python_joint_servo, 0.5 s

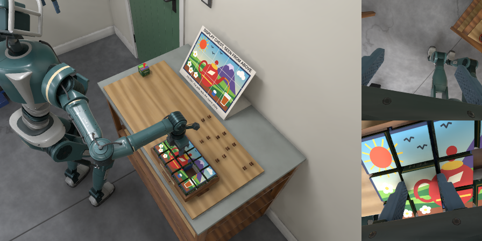R joints 114 118 -110 92 -101 92 -3, 202 -650 892, -1 0 -100, -35 -94 0, 47. L joints -19 129 24 101 126 -83 24, 414 358 1104, 0 0 -100, 0 -100 0, 110. Torso joints 376. Base. Camera -322 -1050 2011, 48 35 -81, 59 -81 0
right.servo_j([1.990, 2.051, -1.919, 1.609, -1.760, 1.613, -0.053])
right.gripper.move(0.047)
left.servo_j([-0.335, 2.250, 0.421, 1.767, 2.197, -1.454, 0.419])
left.gripper.move(0.110)
torso.move(0.376)
base.move(0.000, 0.000, 0.000)

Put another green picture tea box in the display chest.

right.servo_j([1.987, 2.047, -1.935, 1.603, -1.758, 1.598, -0.053])
right.gripper.move(0.043)
